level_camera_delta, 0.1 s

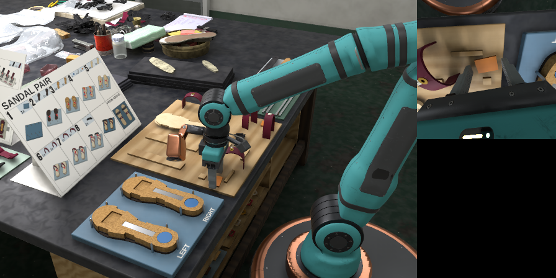R 12 777 975, 0 100 1, -28 1 -96, 60. Camera 805, -1 55 83, 100 1 0

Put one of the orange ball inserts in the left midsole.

R499504500
